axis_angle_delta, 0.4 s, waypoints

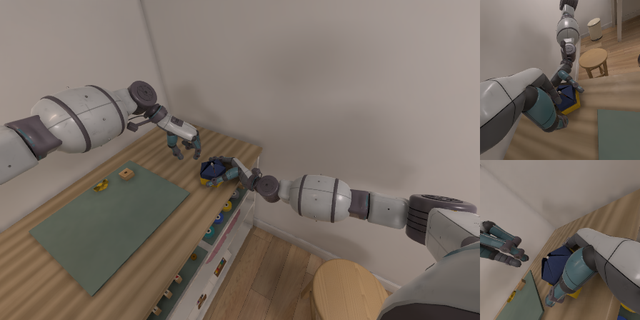R 739 -155 858, 37 91 -18, 92 -39 -6, 114, tips 21 -8 153, 30 127 154, 6 124 154. L 771 -81 950, 0 0 -100, 38 93 0, 20, tips 21 -30 153, 23 -85 155, 9 -54 93. Base. Head -24 44. Camera 182 -33 1465, 66 -29 -69, -41 -91 0

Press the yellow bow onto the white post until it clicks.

right position: 0.0 0.0 0.0; gripper: 11.3; thumb: 0.0 -0.1 0.0; index: 0.0 0.1 0.0; middle: 0.0 0.0 0.0
left position: 0.2 1.0 -0.1; rotation: 0.00 0.00 1.00 4.0; gripper: 1.7; thumb: 0.0 -0.1 0.0; index: 0.0 0.0 0.0; middle: 0.0 0.0 0.1
base: 0.0 0.0 0.0
head: 0.1 -0.1
